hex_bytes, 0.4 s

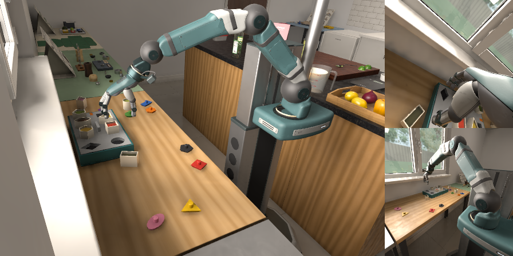R -227 433 864, 0 100 -3, -98 -1 -20, 74, tips 15 2 124, 24 91 126, 7 91 125. Base. Camera 643, 3 48 88, 100 -5 0

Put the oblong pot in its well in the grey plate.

83872CC607ED92F98C3A7800800800800800800800800800800800800
